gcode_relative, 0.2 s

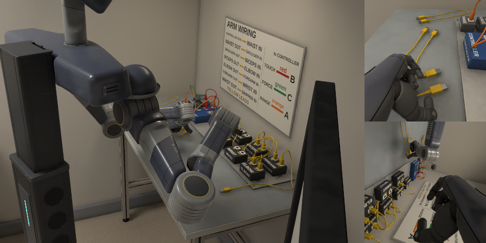R 459 -236 1052, 85 -1 -53, 1 100 0, 23, tips 16 20 106, 16 73 108, 7 43 74, -10 40 66, -22 39 59. L 636 187 824, 54 6 -84, 11 -99 0, 24, tips 17 -20 106, 17 -74 107, 6 -44 74, -10 -40 66, -21 -39 60. Base. Camera -465 -982 1637, 61 66 -43, 74 -67 3

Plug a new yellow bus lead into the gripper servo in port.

T1 G91 G1 X0.0 Y0.0 Z0.0 A0.0 B0.0 C0.0 S23.8
T2 G91 G1 X2.6 Y1.4 Z-13.0 A0.0 B0.0 C0.0 S18.6
T2 M100 (index) 0.0 0.9 0.0
